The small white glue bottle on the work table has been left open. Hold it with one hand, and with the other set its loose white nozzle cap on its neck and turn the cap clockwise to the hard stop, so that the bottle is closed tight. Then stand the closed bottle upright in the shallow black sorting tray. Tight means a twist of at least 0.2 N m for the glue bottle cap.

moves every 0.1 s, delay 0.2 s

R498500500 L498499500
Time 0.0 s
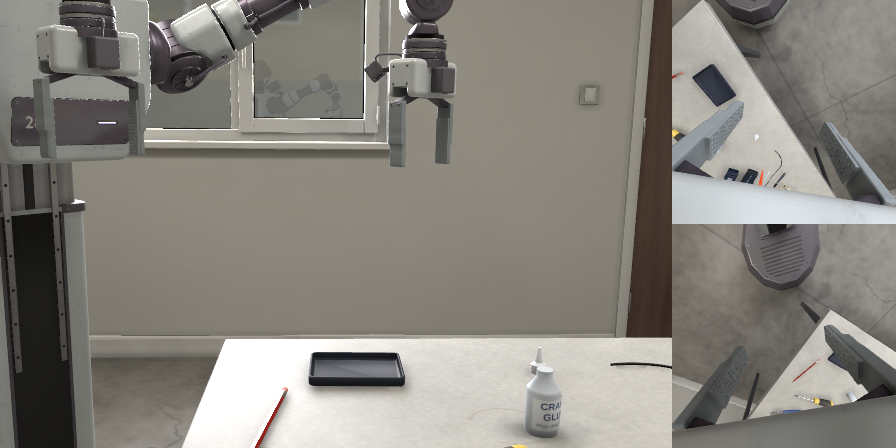C509 R426513450500600500569500573104e395423400 L533517489500600500569500573104e507431543

hold
L499498502500501499500
L500497504500503498500
L501496506500506496500
L503494508500508494500
L505492511500510492500
L508489515500512491500e497499517
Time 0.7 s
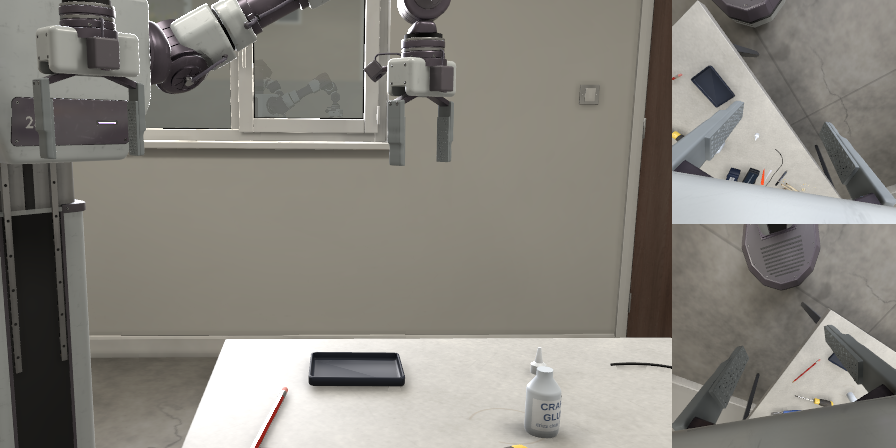C509 R426513450500600500569500573104e395423400 L534517491502600500572498570104e507431545

L511487519500512490500
L514486521499511489500
R499499500 L517485524498508489500
L518486526497504491500e492501531
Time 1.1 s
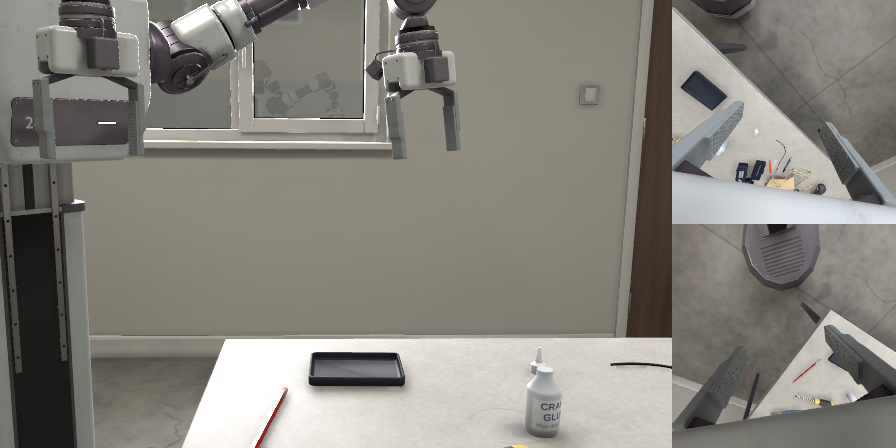C509 R426513450500600500569500573104e395423400 L537513496514599498581490558104e505430552

L519487528495500493500e491503534
L520489530493498494500e490507536
L521492531492497494500e490513538
L520495531491496495500e490517537
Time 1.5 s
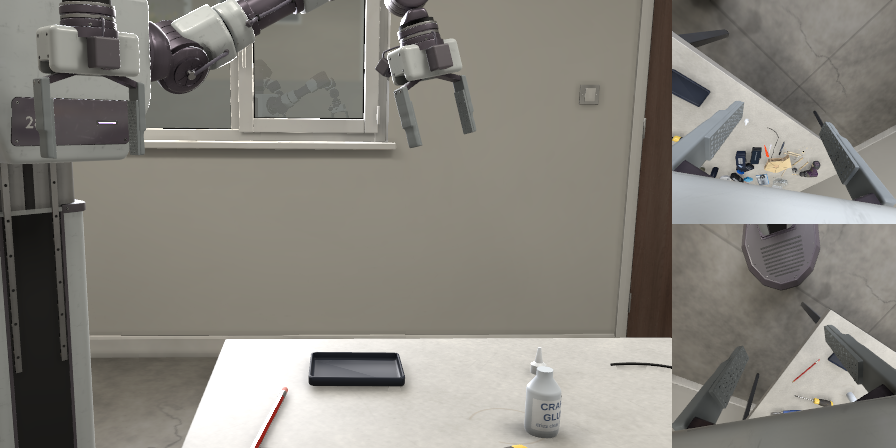C509 R426513450500600500569500573104e395423400 L545508507527596492583481553104e502430566

L519499530490495496500e490521536
L517504528489494497500e490526536
L516509524488495497500e491531533
L514513518487497498500e493535529
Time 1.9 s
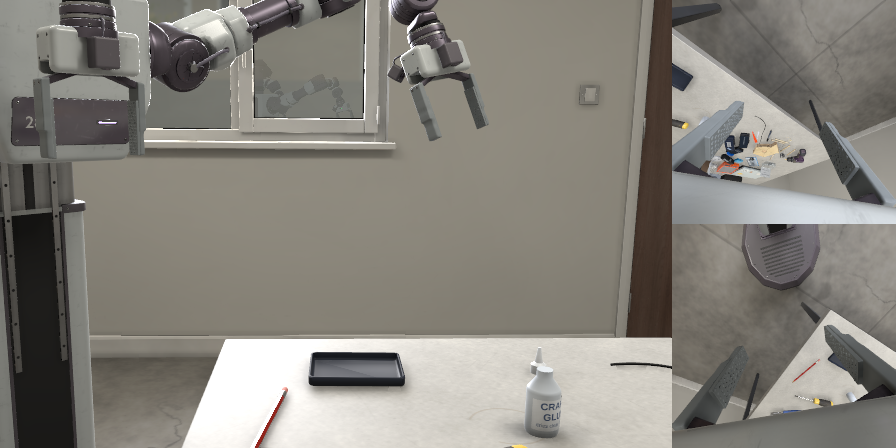C509 R426513450500600500569500573104e395423400 L554506519533592481579484559104e497437583

L513517511487498498500e495540525
L511521502487499498500e498542518
L509525493487500498500e501548512
L507526483487501499500e504550506
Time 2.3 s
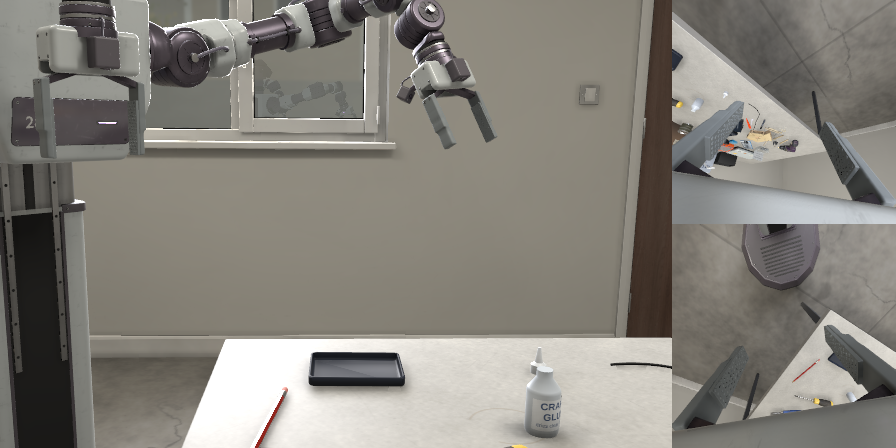C509 R426513450500600500569500573104e395423400 L561511527537587467576493565104e494452595

L505528472486503500500e508549496
L503529461486504501500e511548490
L500531452487504503500e514548481
L497527441487505505500e517545472
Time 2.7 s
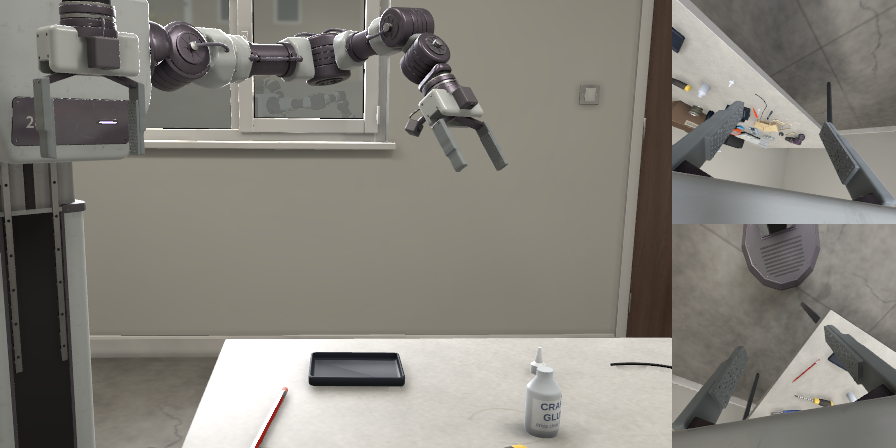C509 R426513450500600500569500573104e395423400 L565522520537578450577505564104e495471598

L493527432488506506500e520540464
L490522427489507506500e521531459
L486517422490508506500e522522454
L483510420492509505500e522515449
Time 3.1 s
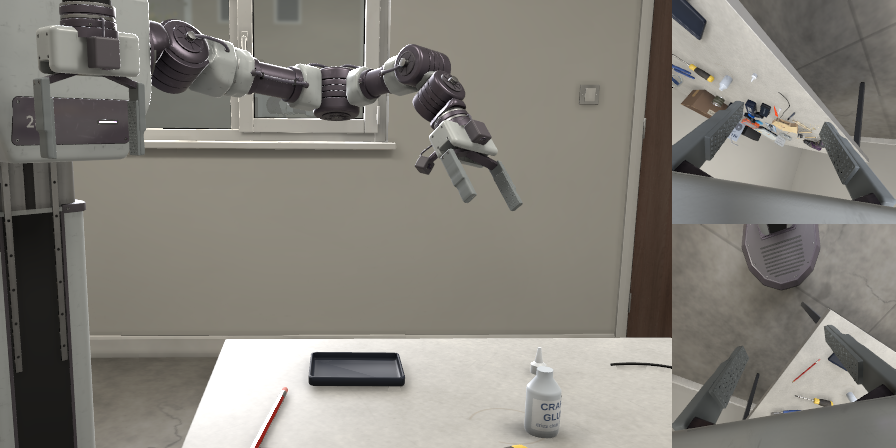C509 R426513450500600500569500573104e395423400 L564535498528570434580521556104e502489588

L480505418494510504500e522509443
L479499419496511502500e521499440
L477495424499511500500e518490441
L477492432501510498500e515484443
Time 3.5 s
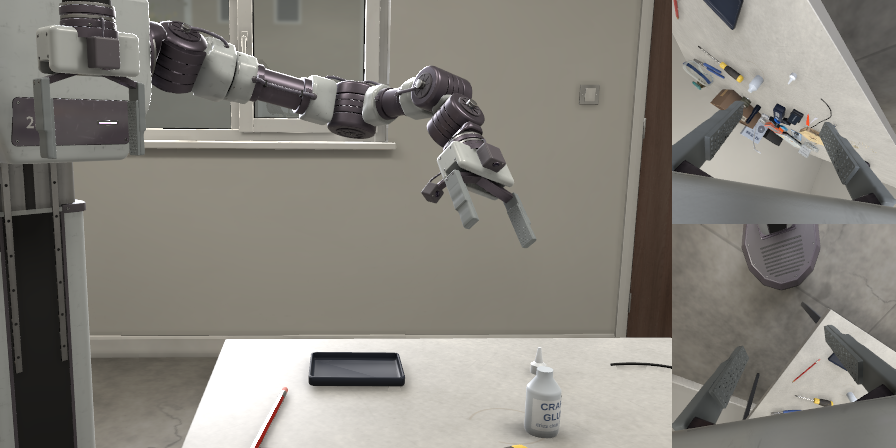C509 R426513450500600500569500573104e395423400 L558540465513564424584533542104e511496568

L476493441504510498500e510479446
L476498454506509499500e508474450
L478503468509507500500e505472455
L482507481512505501500e501472460
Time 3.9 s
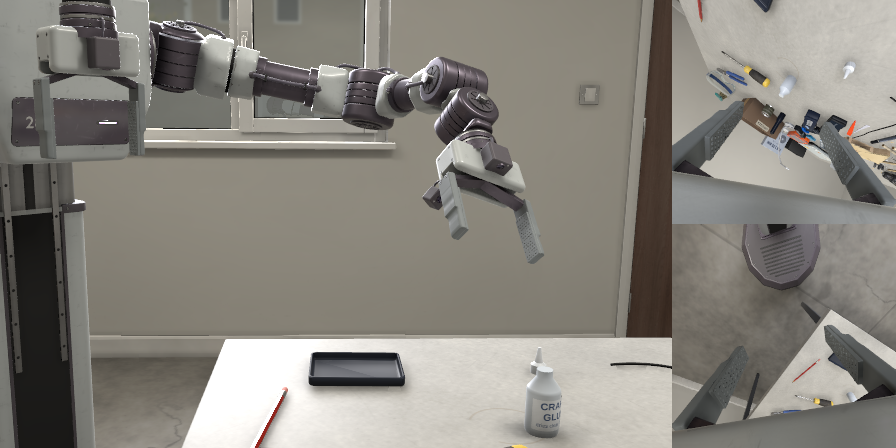C509 R426513450500600500569500573104e395423400 L549538436502564423590532529104e517490545

L487510492514503501500e500473465
Re500502499 L492511501514500501500e498474469
L496509508515498501500e497474472
L501505512514497500500e495472475
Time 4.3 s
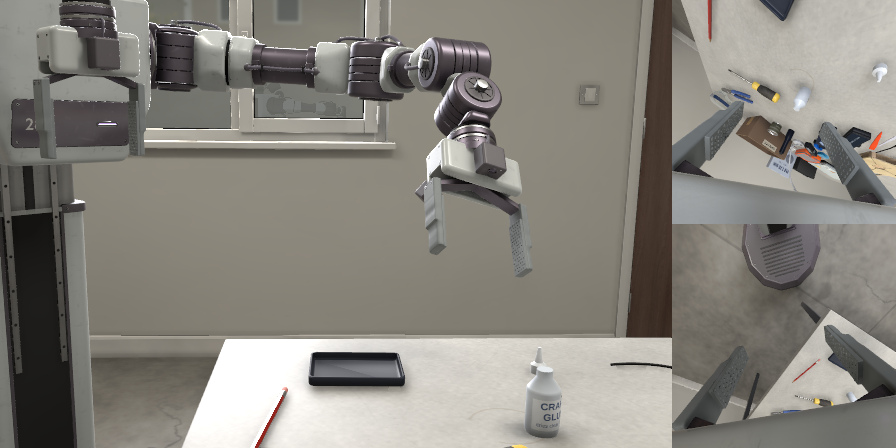C509 R426513450500600500569500573104e394424401 L542541426495575434592528526104e518479529

L505506516514496499500e494477476
L510499517514495498500e494477479
L511495518513495498500e493478479
L513494519512494497500e492478481
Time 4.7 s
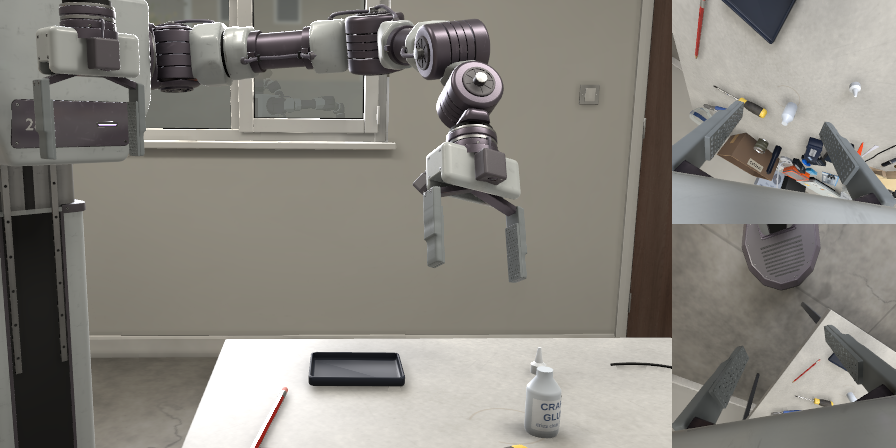C509 R426513450500600500569500573104e395423401 L543545431498587450591523535104e516468521

L514491518510494497500e492479484
L514488517509494496500e492481484
L514488516508494496500e493486487
L512488514506494497500e493486487
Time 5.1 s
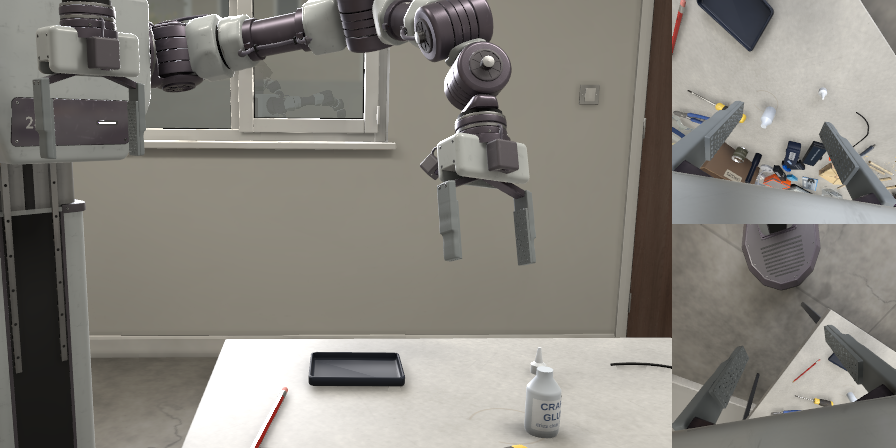C509 R426513450500600500569500573104e395423401 L549542438504594465588513545104e514458515

L511489513505495497500
L509489511504496497500
L507491509504497497500
L505493507503497498500
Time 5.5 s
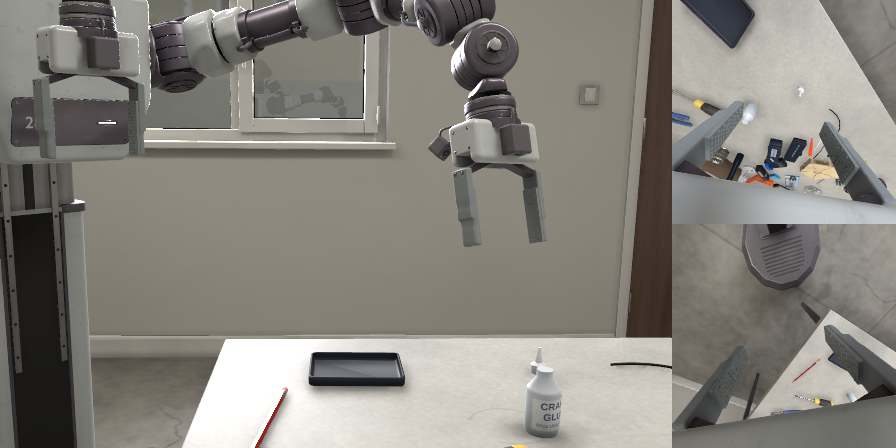C509 R426513450500600500569500573104e395423401 L554538443511596474585505553104e511452512

L502495504
hold
hold
hold
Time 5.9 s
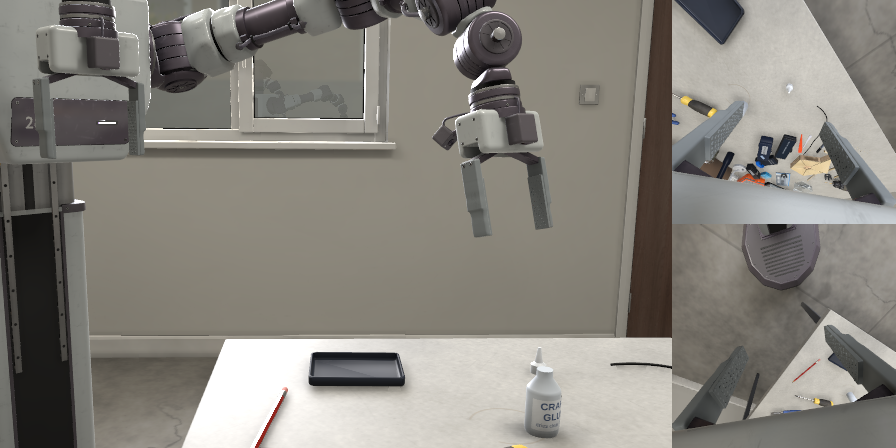C509 R426513450500600500569500573104e395423401 L557535446514597478583500556104e510450511

hold
hold
L497499500
L496498501
L497498501
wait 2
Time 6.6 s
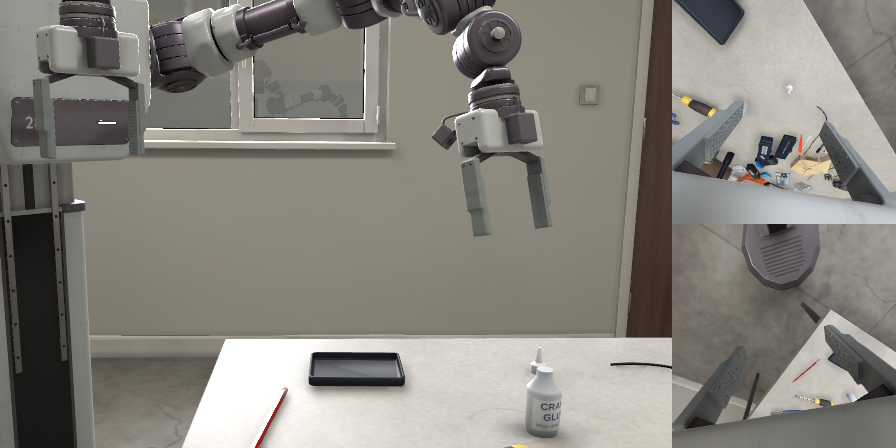C509 R426513450500600500569500573104e395423401 L557535446514597479583500556104e510450511

R504500499501503498460 L502498497500500500460
R510502496502507496460 L506496494500500500460
R521504492503514493460 L513493489500500500460
R531505488505520491460 L517492487501500500460
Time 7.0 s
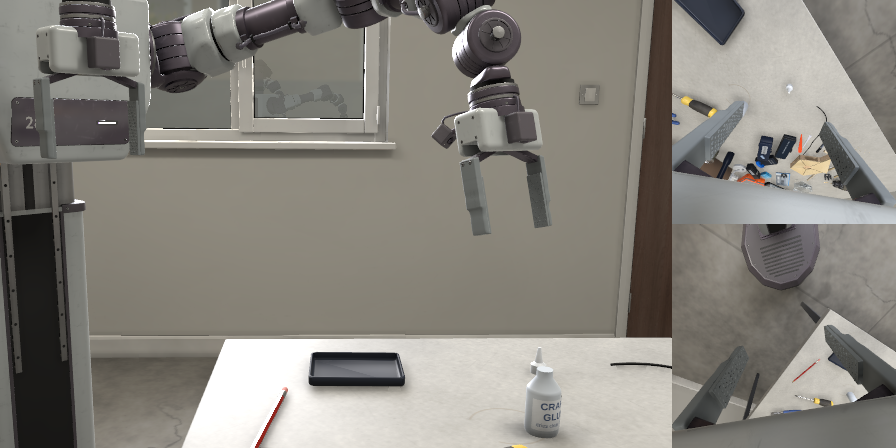C509 R426513450501600500570499572103e395423400 L557535446514597478583500556102e510450510

R540506485506525489463 L515492488500500499460e486518461
R543507483507527487500 L509494491500500499460e489519469
R545507483507528486500 L503496497500499499461
R545506483507528486500
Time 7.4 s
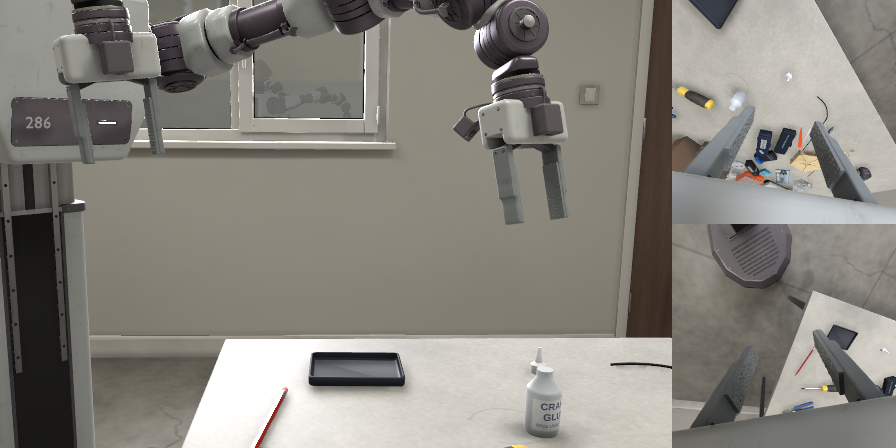C509 R438515445513599505585487552069e394429395 L564532441514597479583500556069e506454498

R545506482507529486500
R546506482507529485500e506519494
R546506481507528486500 L498500501
R546505480508528486500
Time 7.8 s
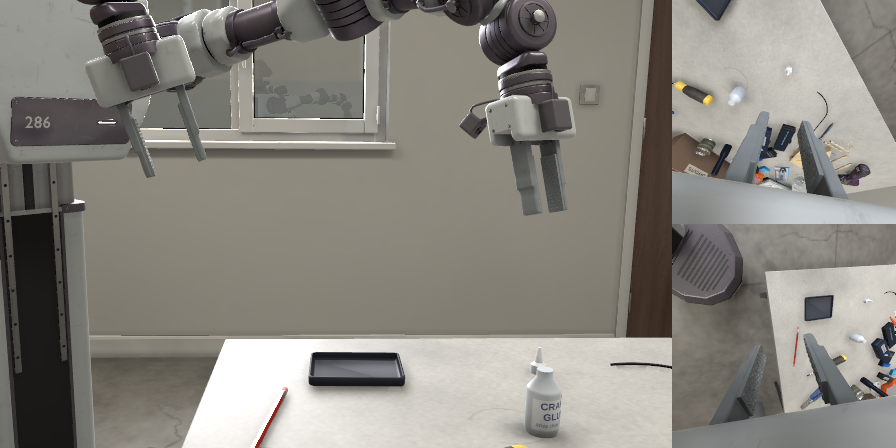C509 R457518438533594506593467513050e395438391 L565531440515597479583499556033e505456495

R546505481510527486500
R546505481512526485500
R546505482514525485500
R546505481516524485500
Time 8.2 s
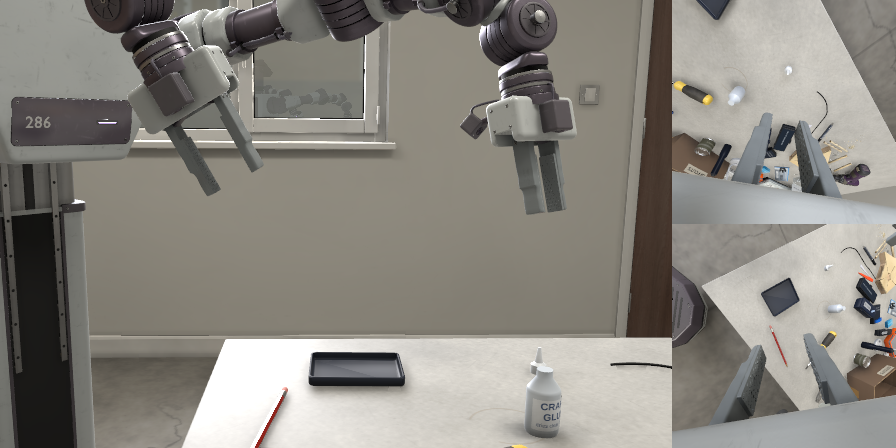C509 R476521430551586500583451473050e398446389 L565531440515597479583500556030e504456494

R545504482518521485500
R545504482520520484500
R544503483521519483500
R545503483521519483500e503540498
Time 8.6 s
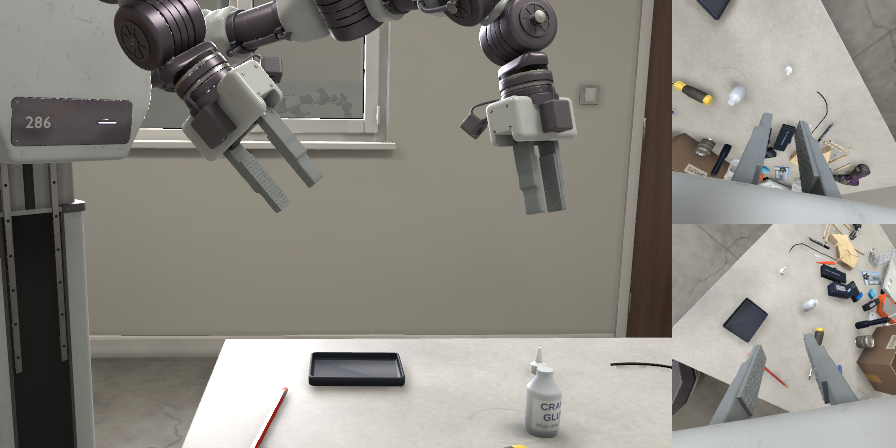C509 R495524422566575498558447438050e401459386 L565531440515597479583499556030e505456495

R544502482521519484500
R544502482522518483500
R543502482522518483500
R542502481521518483500
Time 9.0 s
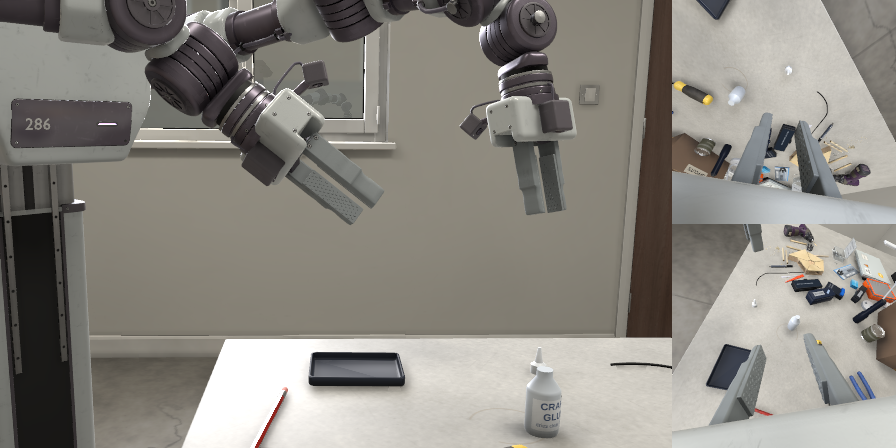C509 R513526415580560498528460413050e402474385 L565531440515597479583499556030e504457495

R540501482520517484500
R535502484518515486500
R526500489513511489500
R516499493508507492500
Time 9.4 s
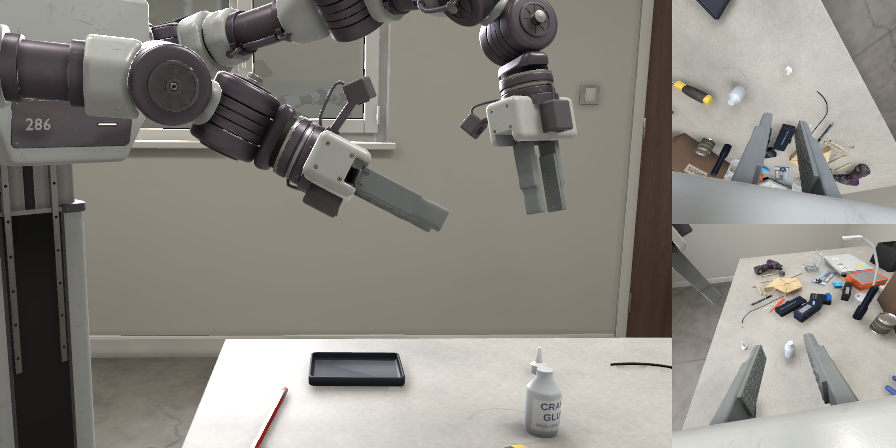C509 R531528407590543492498485401050e406490390 L565531440515597479583499556030e504456495

R507497497504504496500
hold
hold
R498499501
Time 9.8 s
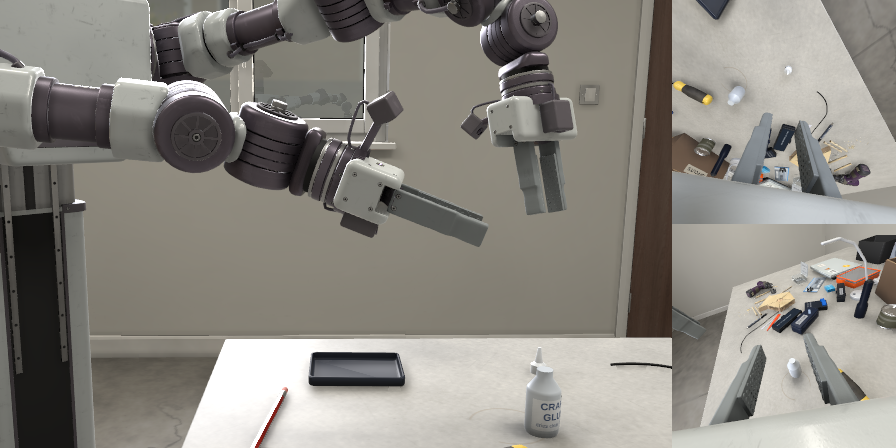C509 R539528403593535486486500401050e410496394 L565531440515597479583500556030e504456495

hold
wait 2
R497498501 L496499503
hold
L496499503
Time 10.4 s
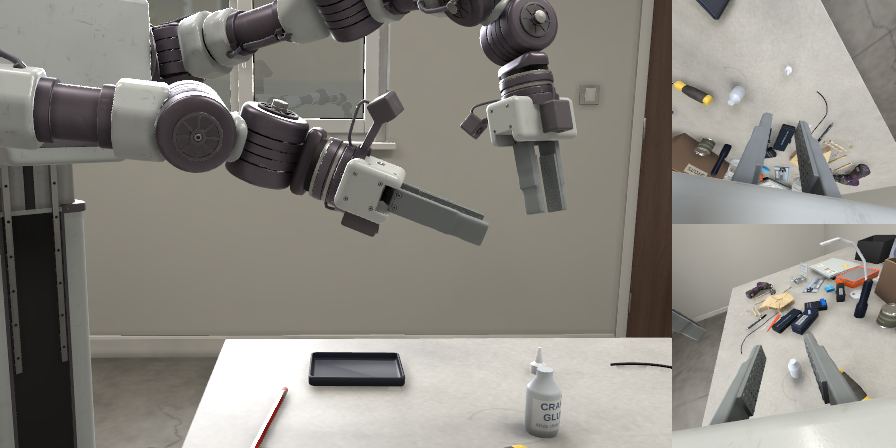C509 R539528403593534486485500401050e410497394 L565531440515597479583499556030e504456495

hold
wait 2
R498500500 L497501501
R498505500e502506502 L497506501e499510495
R498512500e502513502 L497513501e499517496
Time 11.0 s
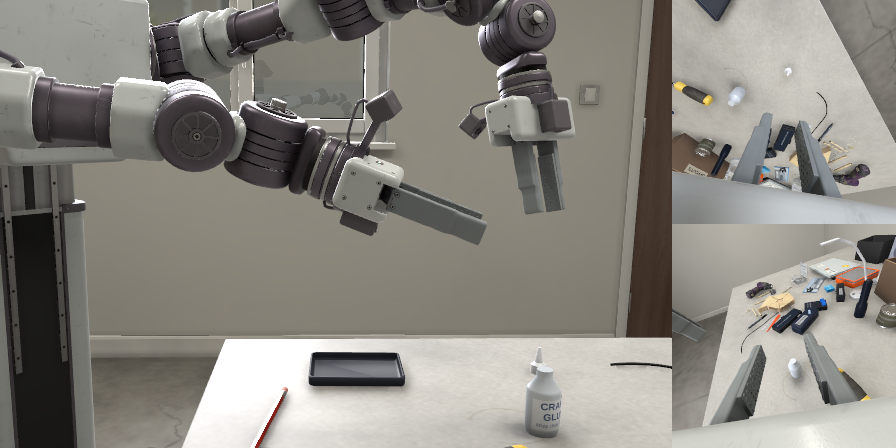C509 R538528403593534486485500401050e410496394 L565531440515597479583500556030e505456496

R499520500e502521502 L497520502e499524496
R499524500e502526502 L497525502e499529495
R499527500e502527503 L497528501e499531496
R499526500e502526502 L497527501e499530495
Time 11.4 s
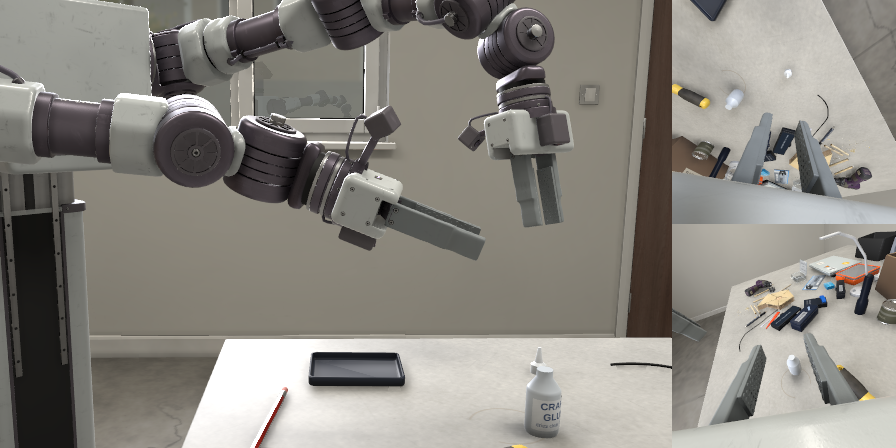C509 R538533403593535486485500401050e410501394 L565536440515597479583499556030e505460496

R499524501e502526502 L497524501e498529495
R498522501e501525502 L497522502e498528495
R498520500e501523501 L497520502e498527495
R498521500e502523501 L497521502e498527495
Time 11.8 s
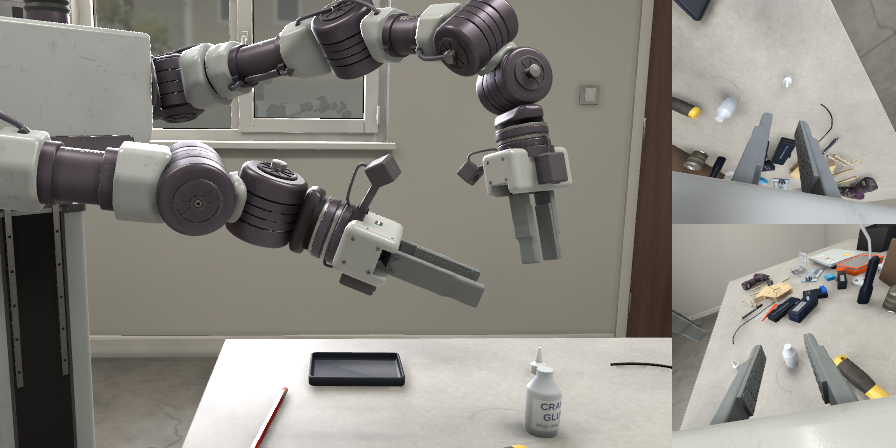C509 R538544403593534486485500401050e410512395 L565548440515597479583500556030e505471496

R499523500e502524502 L497523501e498529495
R499523500e502525502 L497523501e498528494
R499521500e502524502 L497522501e498528494
R498519500e501522501 L497520501e498526495
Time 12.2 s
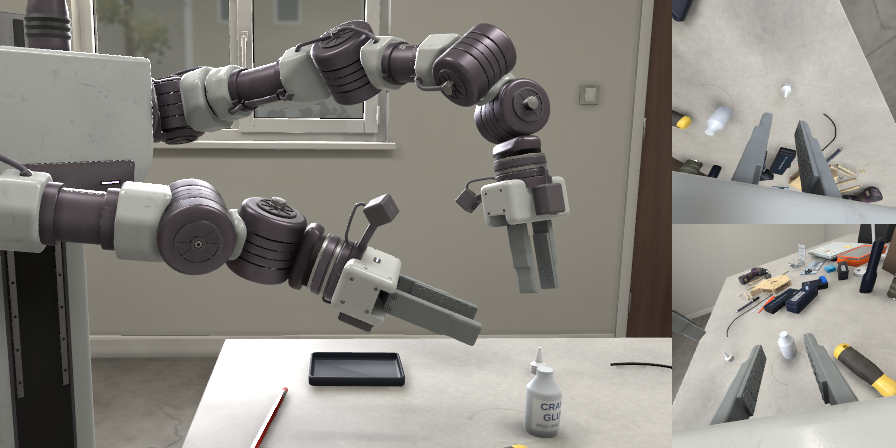C509 R538554403593534486485500401050e410521394 L565557440515597479583500557030e505481496

R498514500e501519500 L497515501e497523494
R499508500 L497508501
L498502501
L498499502
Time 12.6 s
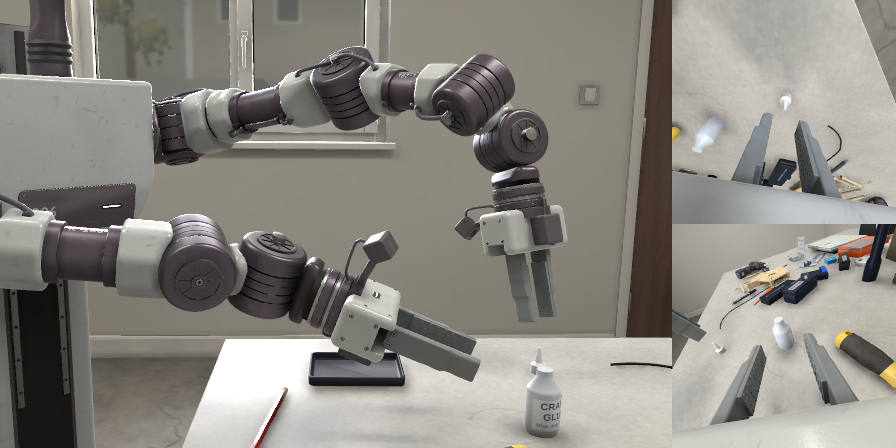C509 R538562403593535486485500401050e410530394 L565566440515597479583500556030e505490496

R498500501
hold
hold
R504504500 L498505500
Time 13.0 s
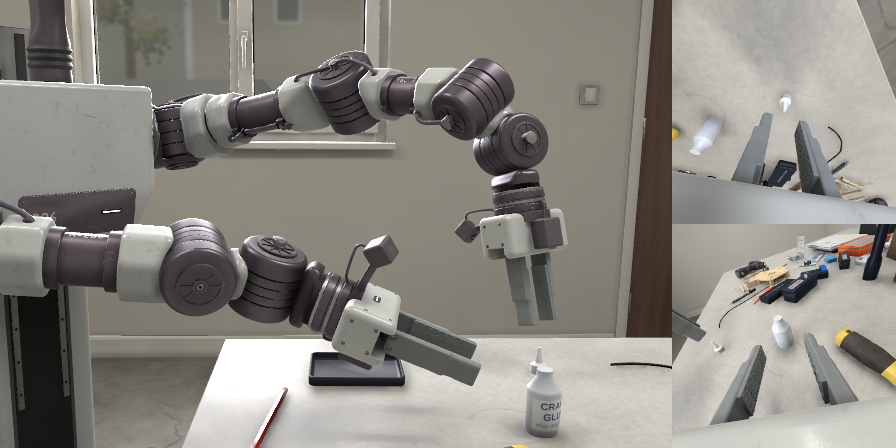C509 R538563403593534486485500401050e410531394 L565566440515597479583500556030e505490496

R511510500 L498511499499501500500
R522518500 L499520498
R531522499 L500525499
R535520499500499499500 L499524498
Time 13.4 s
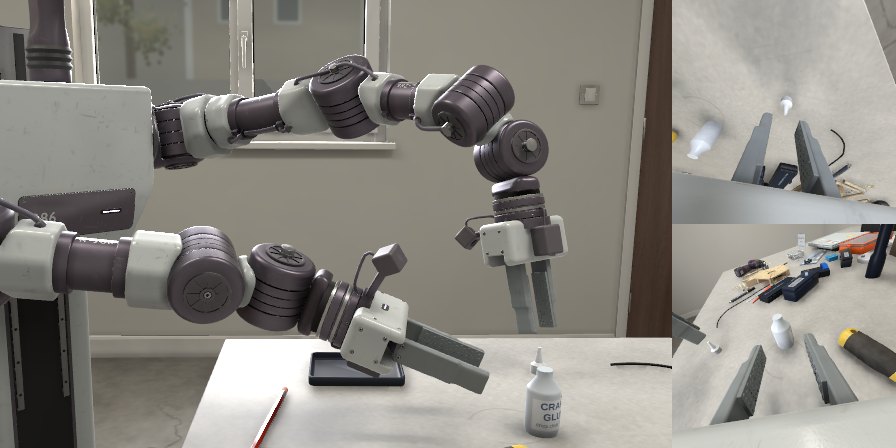C509 R542566403593534486485500401050e412532396 L565569440515597478583500556030e505492495

R532515497 L499520499
R524508497 L498515500
R516504498 L497511500
R508501499 L496506500
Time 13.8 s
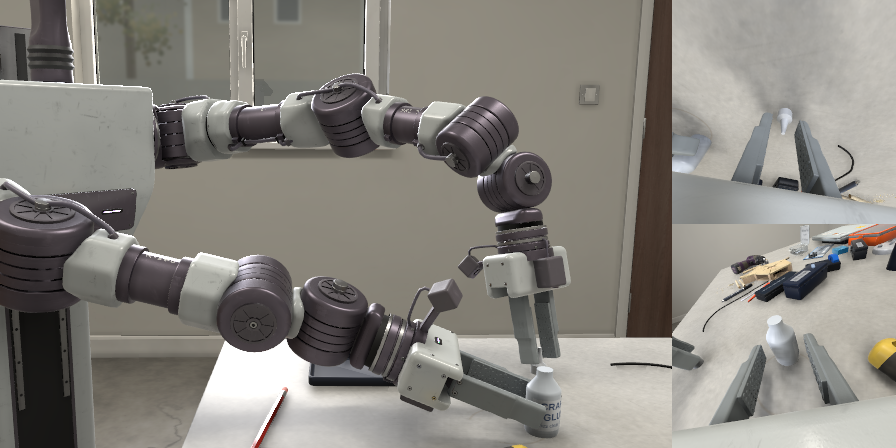C509 R556573402593534487486500401050e424534410 L566579439514597478583500556030e505499493

L497501501
hold
R496498500500501500476 L497499502500500500470
hold
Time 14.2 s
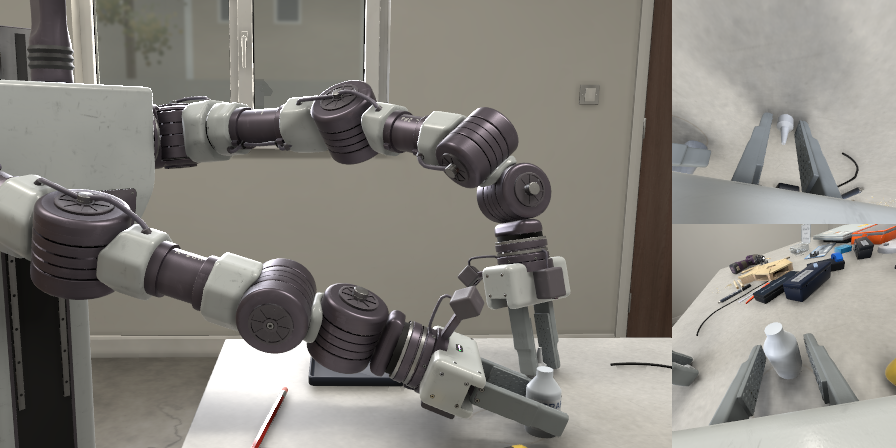C509 R560575401593534487486500401050e431534420 L566581438514596478583500556030e505501493

R497499501
hold
hold
hold
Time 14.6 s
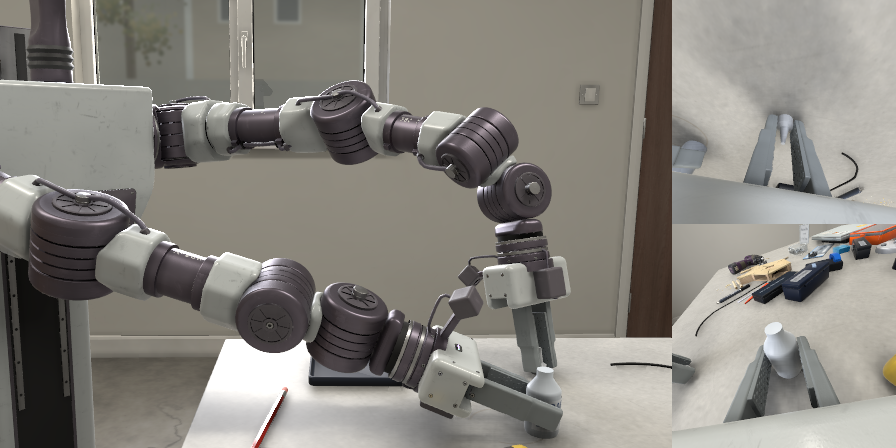C509 R559575401593534486485500401033e431534419 L566581438514597478583500556018e505501493

R497499501500500500492
hold
hold
R497498501500500500504
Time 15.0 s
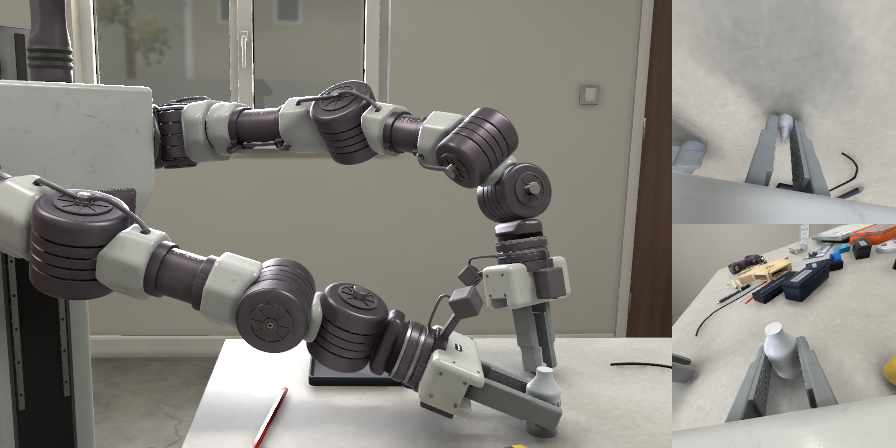C509 R559575401593534486485500401031e431534419 L566581438514597478583500556017e505501493

hold
hold
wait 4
R496498500
hold
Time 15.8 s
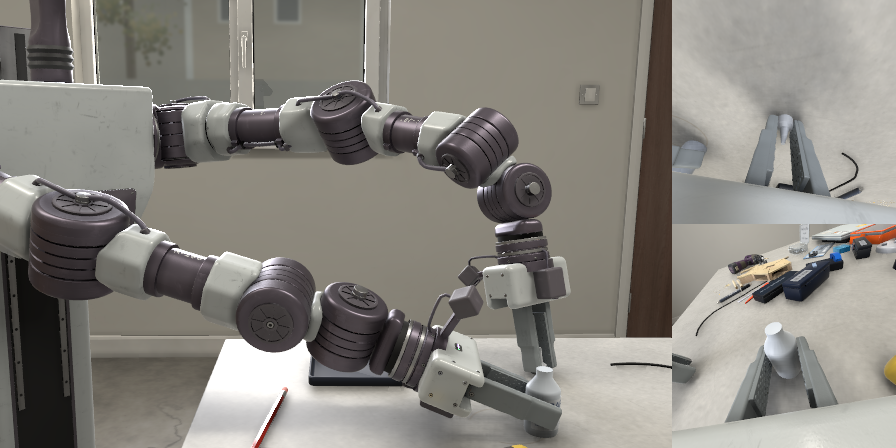C509 R559575401593534486485500401031e431534419 L566581438514597478583500556017e505501493

hold
R497498501
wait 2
R496491503 L495492501
R492484507 L494484501500501500500
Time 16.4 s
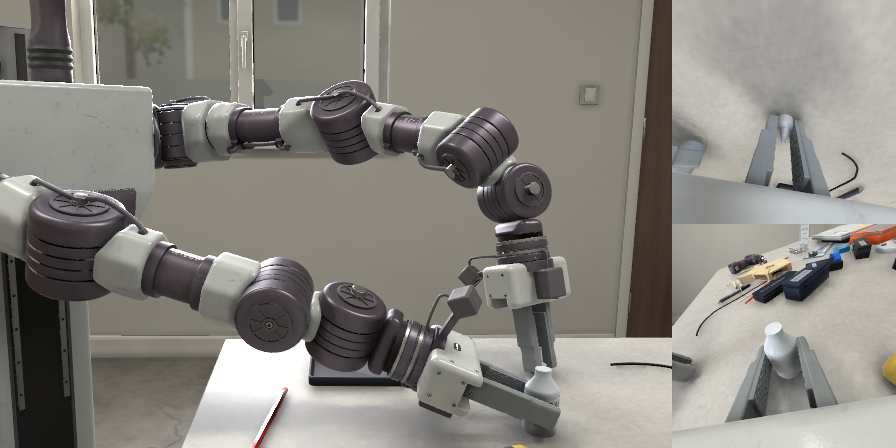C509 R559574401593534486485500401031e430534418 L566581438514597478583500556017e505501493

R483481517 L490471502500502500500
R472485528 L484463502500503500500
R465491538 L475458502500506500500
R461496543 L465461502500509500500
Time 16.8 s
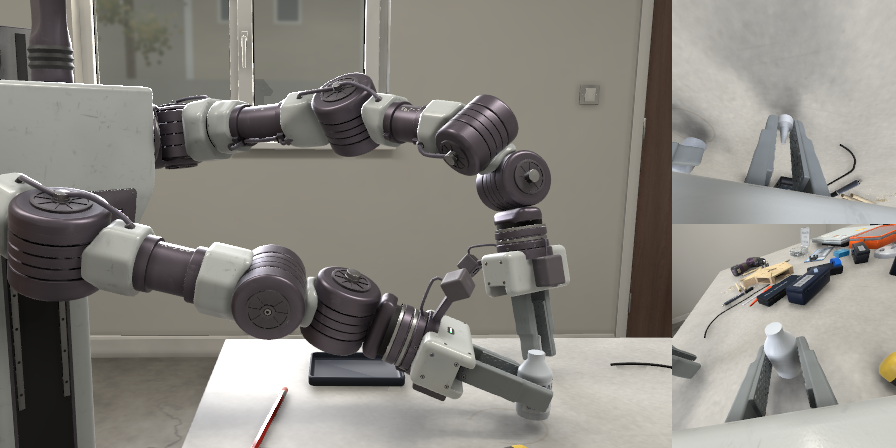C509 R556570404593534486485500401031e427533412 L565576438514597478584501555017e506497494

R461500545 L456469502500511500500e503469528
R461500545 L450476501500512501500
R462501544 L446481500500512501500
R464500540 L446483499500512501500
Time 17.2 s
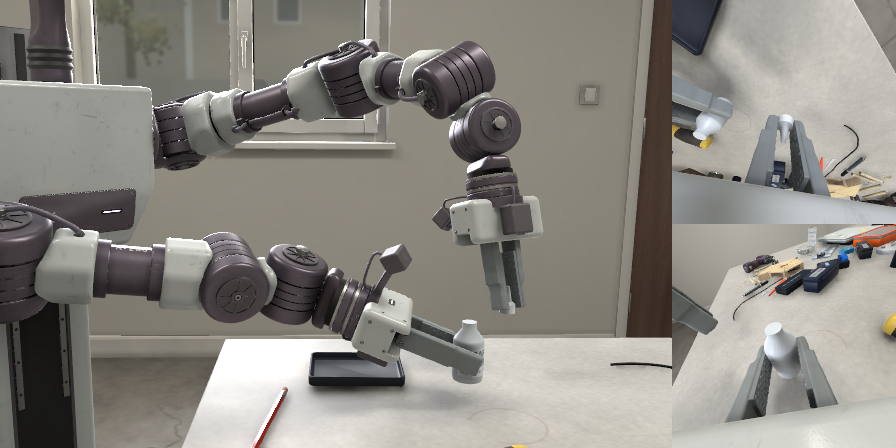C509 R542568421593534486485500401031e417536402 L553560439512596476589500545017e508483506

R472501533 L447490500501511500500
R481500521 L451497500501509501500
R491500511 L462503499500506501500
L476505500500503501500
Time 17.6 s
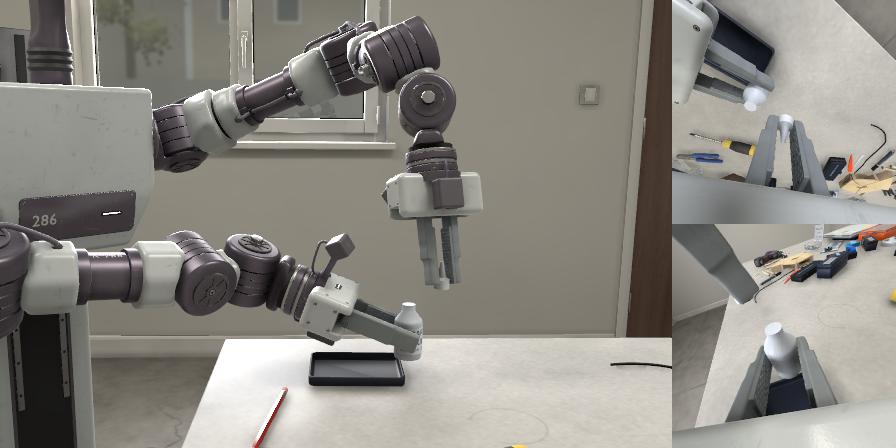C509 R528568437593534486485500401031e413539399 L532554439508596475595500530017e508476515

R499500501 L488504500
hold
hold
hold
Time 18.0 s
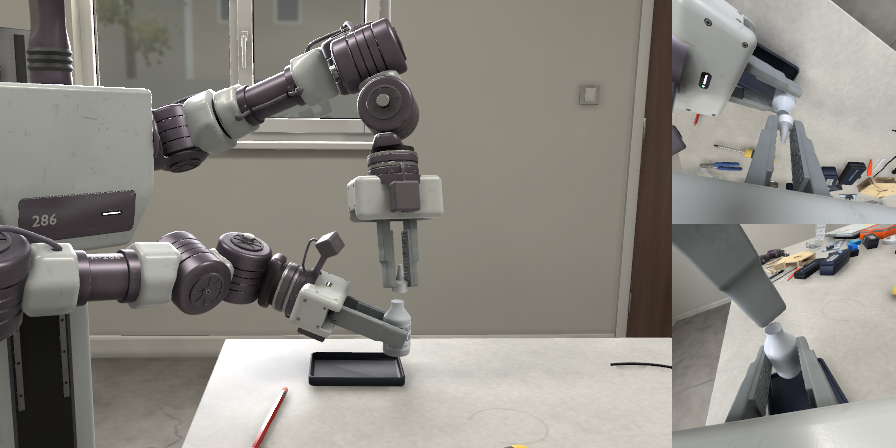C509 R526568439593534486485500401031e412540400 L521556439506596474597500524017e509476517

hold
hold
R500499499 L500499499
hold
R500499500 L499499499
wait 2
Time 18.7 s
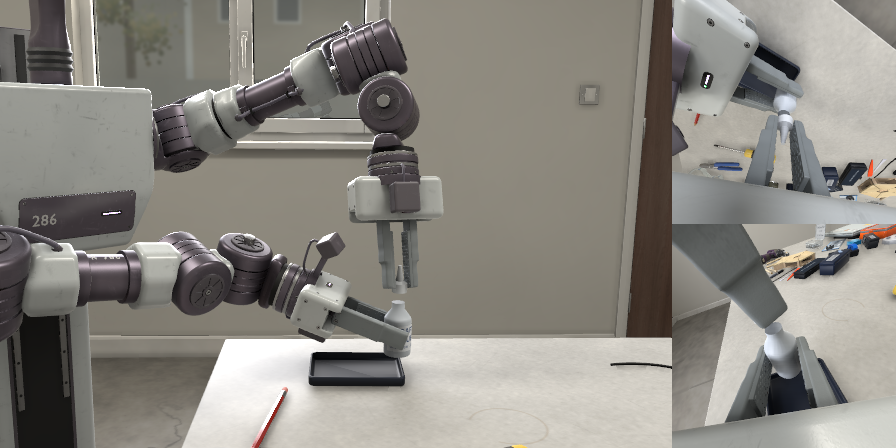C509 R526568439593534486485500401031e412540400 L521556438506596474597501524017e509476516

hold
L499501499
L498503499500500499500
L498505499
L498505499e499500495
L499504500e499500496
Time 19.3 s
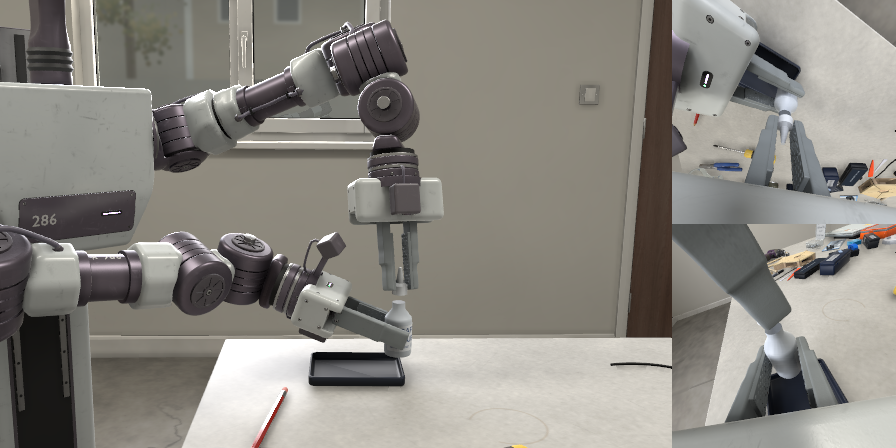C509 R526568439593534486485500401031e413540400 L521556438506596474597500524017e509476516

L499501501500502500500e500501497
L498500500500509500500
L498500500500516499500
L497500500500520499500
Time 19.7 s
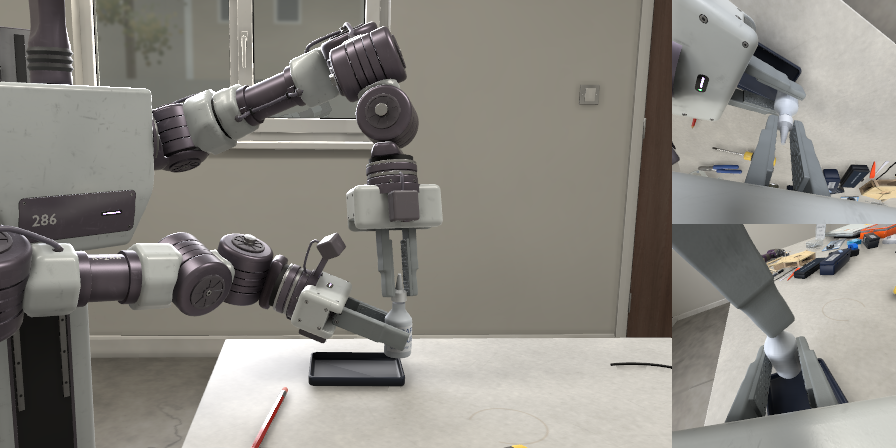C509 R526569439593534486485500401031e413540400 L521558438506596474597500523017e509476516

L497499500500520499500
L497499500500521500500
L497499500500521500500
L497499500500521499500
